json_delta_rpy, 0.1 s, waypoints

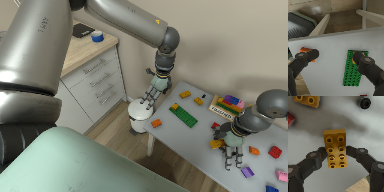R 420 -208 49, -1 -2 -100, -82 -57 2, 25, tips 0 -22 145, 23 98 133, 0 21 146, -23 98 133. L 508 122 119, 0 -1 -100, 91 -41 0, 53, tips 0 36 145, 23 -101 131, 0 -34 147, -23 -101 131. Base. Camera 122 31 625, 55 26 -80, 42 -91 0

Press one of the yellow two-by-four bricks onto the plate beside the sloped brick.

{"right": {"position": {"x": 21.9, "y": 37.8, "z": 14.9}, "rotation": {"roll": 0.1, "pitch": 0.0, "yaw": -10.6}, "grip": 0.08, "thumb": {"thumb_x": 0.0, "thumb_y": 31.0, "thumb_z": -16.2}, "index": {"index_x": 0.0, "index_y": -6.0, "index_z": 5.0}, "middle": {"middle_x": 0.0, "middle_y": -46.2, "middle_z": -29.3}, "ring": {"ring_x": 0.0, "ring_y": -6.0, "ring_z": 5.0}}, "left": {"position": {"x": -3.8, "y": 11.3, "z": -2.1}, "rotation": {"roll": 0.2, "pitch": 0.3, "yaw": 0.0}, "grip": 0.43, "thumb": {"thumb_x": 0.0, "thumb_y": 1.0, "thumb_z": -0.2}, "index": {"index_x": 0.0, "index_y": -1.2, "index_z": -1.1}, "middle": {"middle_x": 0.0, "middle_y": -0.7, "middle_z": -0.3}, "ring": {"ring_x": 0.0, "ring_y": -1.2, "ring_z": -1.1}}, "base": {"forward": -0.1, "left": -0.1, "turn_left": 0.0}}
